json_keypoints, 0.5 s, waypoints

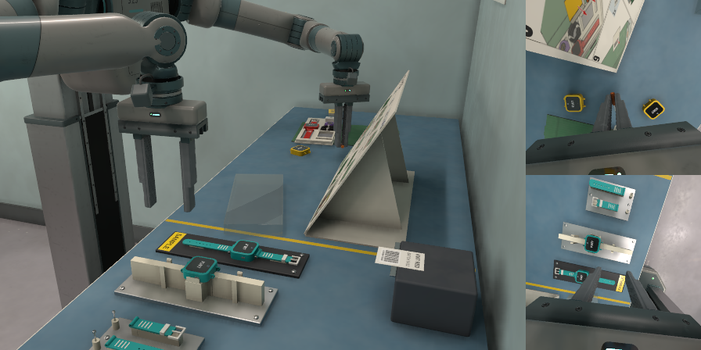R 392 -410 136, -1 0 -100, -100 -8 1, 57. L 561 255 45, -1 0 -100, -87 -49 1, 9. Base. Camera 769 -1043 472, -30 88 -38, 95 32 -1
{"right": {"points": [392.5, -410.6, 255.9, 430.4, -407.3, 135.7, 353.3, -413.5, 136.1]}, "left": {"points": [561.6, 255.9, 165.5, 548.3, 248.4, 45.6, 573.5, 262.6, 45.4]}, "base": [0.0, 0.0, 0.000]}

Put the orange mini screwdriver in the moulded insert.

{"right": {"points": [392.4, -409.7, 256.3, 430.3, -406.4, 136.1, 353.2, -412.6, 136.6]}, "left": {"points": [540.8, 285.0, 203.8, 527.0, 287.6, 83.9, 552.8, 282.5, 83.7]}, "base": [-0.1, -0.2, 0.000]}
